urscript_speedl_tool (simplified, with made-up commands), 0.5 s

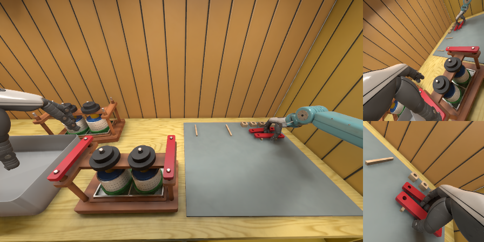R 481 447 492, 0 100 -1, 0 1 100, 38, tips 15 20 125, 21 73 126, 4 74 126. L -280 181 180, 0 100 1, -32 1 -95, 94, tips 15 8 124, 21 -101 126, 4 -101 126. Base. Head -8 36. Camera 484, 0 59 81, 100 0 0

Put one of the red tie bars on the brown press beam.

right: speedl(in_tool([0.000, 0.005, 0.009, 0.00, 0.00, 0.00]), a=5)
right: rq_move(230)
right: set_thumb([0.000, 0.015, 0.000])
right: set_index([0.000, -0.026, 0.000])
right: set_middle([0.000, -0.023, 0.001])
left: speedl(in_tool([0.000, 0.000, 0.000, 0.00, 0.00, 0.00]), a=5)
left: rq_move(5)
left: set_thumb([0.000, 0.000, 0.000])
left: set_index([0.000, 0.000, 0.000])
left: set_middle([0.000, 0.000, 0.000])
set_base([0.000, 0.000, 0.000])
set_head([0.00, 0.00])
